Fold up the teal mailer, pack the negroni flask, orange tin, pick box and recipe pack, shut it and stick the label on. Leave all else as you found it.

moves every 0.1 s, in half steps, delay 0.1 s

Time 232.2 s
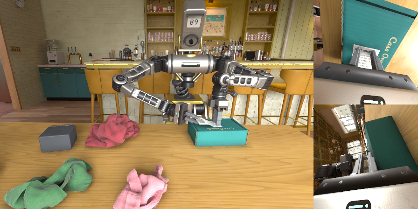C517 R552580440574512434491599507014e448542489 L575585443500600499506499400030e640536472

R489498509
R470492524
R451484542
R434476555
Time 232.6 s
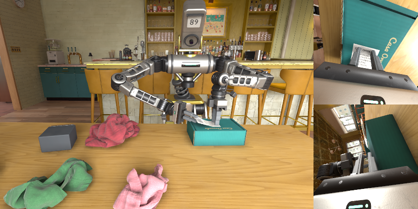C517 R549579443575512434491599508014e446541491 L573585443499600499505499400030e640536472

R430472555
R439472547
R464480531
R487492513
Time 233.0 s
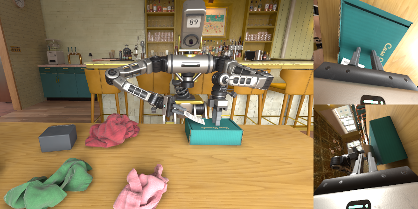C517 R536573455574512434491599508014e433534508 L574585442499600498505498400030e640536472

hold
hold
hold
R500500498
L506512502
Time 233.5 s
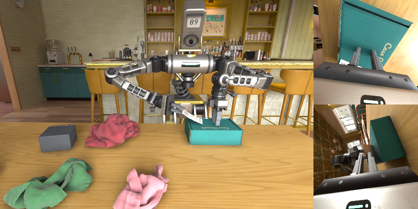C517 R536573455574512434491599508014e433534508 L574585442499600498505498400030e640536472

L496496500
L484480501
L462480499
L452496498
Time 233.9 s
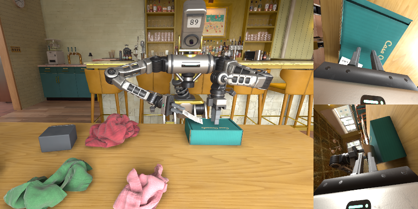C517 R536573455574512434491599508014e433534508 L570583442500600500506500400030e636535470

L464518497
L486530499
L498524500
L500514502
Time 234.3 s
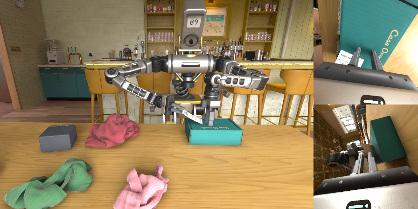C517 R536573455574512434491599508014e433534508 L565585442500600499506499400030e632537469

L498498500e500494498
L492482501e496484494
L474478500
L458488499
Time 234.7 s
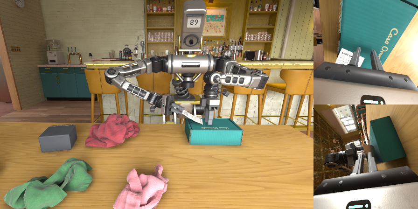C517 R536573455574512434491599508014e433534509 L562582442500600500506500400030e630534468

L458504497
L470514496
L484522499
L494526500
